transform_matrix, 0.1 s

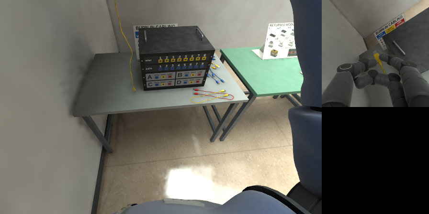R 1032 118 1404, 75 -2 -66, -40 -81 -43, 0, tips 0 -7 169, 15 19 177, -15 -25 119. Base. Head -7 49. Camera 135 -11 1563, 64 -8 -76, -13 -99 0
matrix: 0.530 -0.402 0.747 1.032 -0.589 -0.808 -0.016 0.118 0.610 -0.431 -0.665 1.404; gripper: 0.000; thumb: 0.000 -0.007 0.169; index: 0.015 0.019 0.177; middle: -0.015 -0.025 0.119
base: 0.000 0.000 0.000
head: -0.126 0.862

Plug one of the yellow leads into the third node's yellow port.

matrix: 0.516 -0.382 0.767 1.048 -0.566 -0.824 -0.029 0.131 0.643 -0.419 -0.641 1.380; thumb: 0.000 0.009 0.159; index: 0.015 -0.001 0.169
